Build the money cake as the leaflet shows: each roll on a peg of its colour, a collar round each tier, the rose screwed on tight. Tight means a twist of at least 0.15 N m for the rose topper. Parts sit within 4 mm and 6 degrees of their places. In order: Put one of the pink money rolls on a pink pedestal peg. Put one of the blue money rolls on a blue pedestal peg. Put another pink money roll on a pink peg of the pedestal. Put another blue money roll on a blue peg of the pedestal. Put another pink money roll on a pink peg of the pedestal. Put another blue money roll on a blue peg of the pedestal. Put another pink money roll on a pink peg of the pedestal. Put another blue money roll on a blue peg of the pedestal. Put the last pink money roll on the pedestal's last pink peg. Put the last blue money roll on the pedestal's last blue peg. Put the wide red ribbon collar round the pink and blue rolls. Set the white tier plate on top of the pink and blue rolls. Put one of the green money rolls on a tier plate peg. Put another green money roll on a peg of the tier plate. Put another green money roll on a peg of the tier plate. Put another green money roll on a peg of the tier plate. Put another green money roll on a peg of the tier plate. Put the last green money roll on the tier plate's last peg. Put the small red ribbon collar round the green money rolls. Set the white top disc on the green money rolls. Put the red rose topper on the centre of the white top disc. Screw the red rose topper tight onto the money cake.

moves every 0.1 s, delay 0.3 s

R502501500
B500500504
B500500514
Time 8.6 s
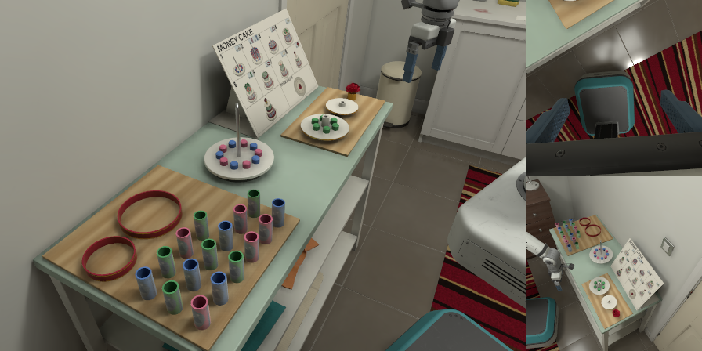C538 R600611493500600501579500562110e630494425

B500500529
R500501499 B500500549
R499501499 B500500565
R498501500 B498502578
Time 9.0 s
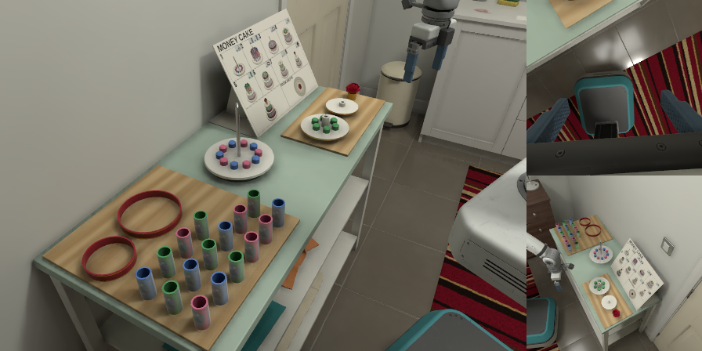C538 R599611492500600501578500563110e630494425

B497503590
R496503500 B499504600
B501505608
R500502500 B503506607
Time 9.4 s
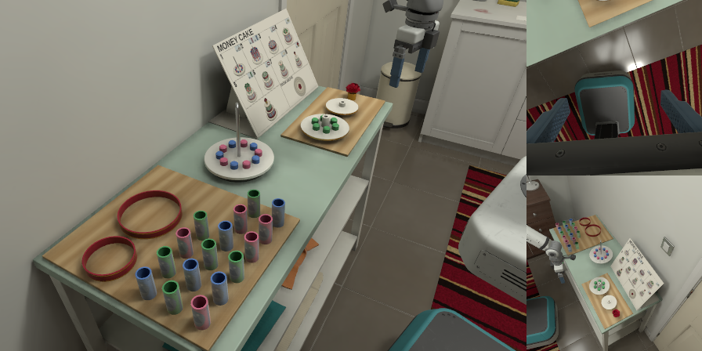C538 R586611485500600501569500572110e625494424

R499506499500499500500 B503506604
B501505598
R503504501 B501507588
B501509572
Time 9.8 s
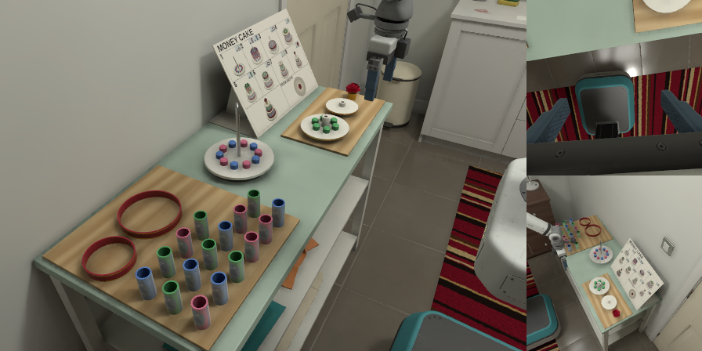C538 R564610467500600501551499586110e617494417

R498506500 B499509560
B498510546
R501505501500501500500 B499512526
R499506500 B503512516
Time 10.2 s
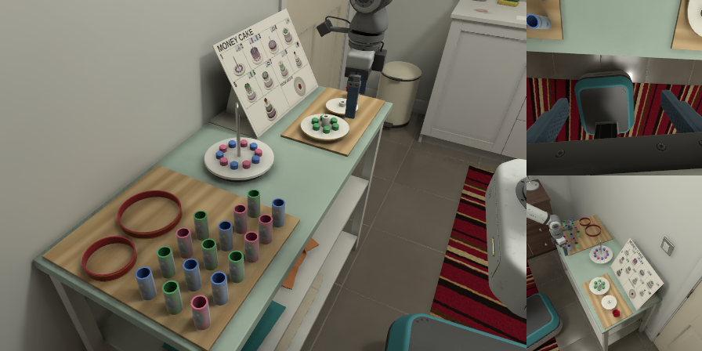C538 R550610450500600501534499594110e611494411

B513512510
R500505501 B524512502
B533511490
B539509485
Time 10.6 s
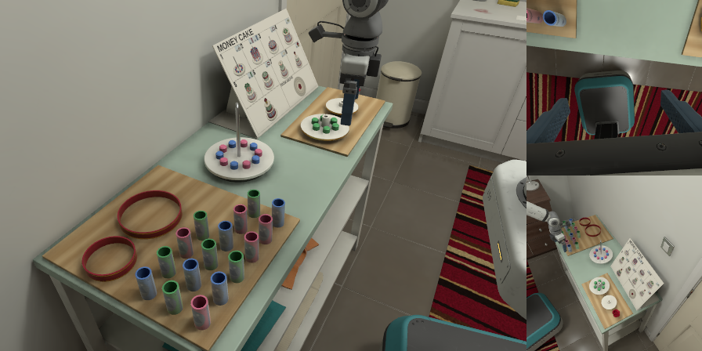C538 R546610444500600501528500596110e608494408

B544509484
B546508484
B545508484
B542507485
